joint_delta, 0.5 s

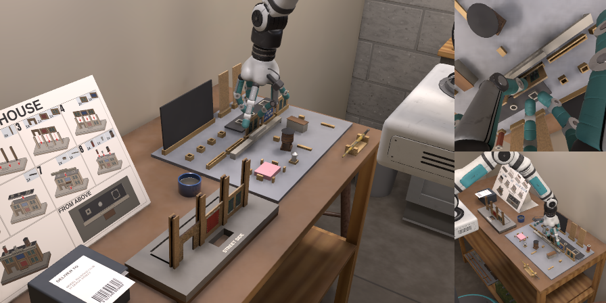R joints 20 49 97 5 29 -25, 604 -187 87, 9 1 -100, 100 2 9, 24, tips 0 -20 146, 112 -36 129, 12 16 147, -12 16 147, -112 -37 129. Torso joints 865. Base. Camera -16 952 690, 45 -74 -49, -84 -54 4

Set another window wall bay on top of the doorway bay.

R502505494497498501501t500501500i500500500m500500500r499501500l500500500 B500500500
